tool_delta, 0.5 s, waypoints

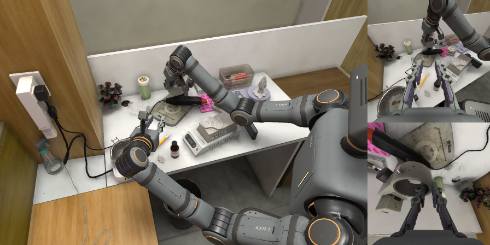R -68 730 884, -25 89 38, -85 -1 -53, 14. L -96 629 572, 18 32 93, 98 -2 -18, 30. Camera 899, 0 74 67, 100 0 0

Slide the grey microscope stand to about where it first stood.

R494502499484499469486 L500500499500500500500
